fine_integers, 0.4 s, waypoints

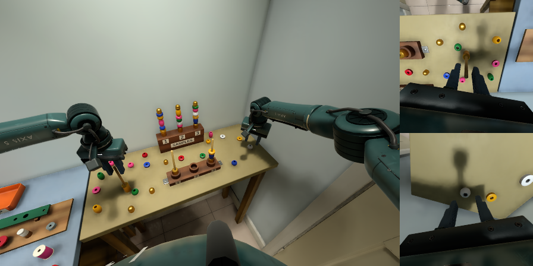R 655 -181 834, 19 -9 -98, 42 91 0, 40. L 380 316 908, 0 0 -100, -23 97 0, 26. Base. Camera 113 9 1328, 75 8 -65, 11 -99 0
65461,-18084,83430,6310,28697,-667,4006,38043,31577,90759,3659,-31198,5,2581,0,0,0

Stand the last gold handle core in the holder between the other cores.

65463,-18090,83427,6311,28697,-668,4006,38061,31537,90750,3660,-31197,6,0,-2,-16,-1
